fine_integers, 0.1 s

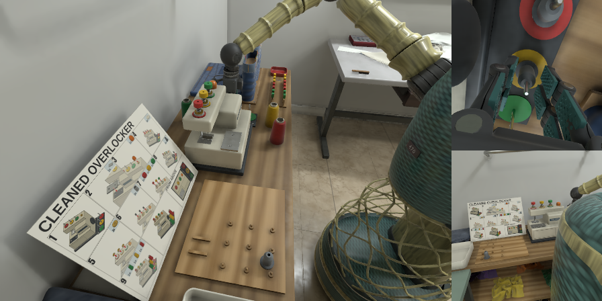R 774 -364 46, -1 0 -100, -14 -99 0, 35. Base. Camera 750 582 617, 4 -75 -66, -100 -5 0
77409,-36375,4564,-31335,2215,111,3499,0,0,0

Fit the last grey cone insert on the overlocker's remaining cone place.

77355,-36430,7618,-31346,2221,91,3496,-2,0,2
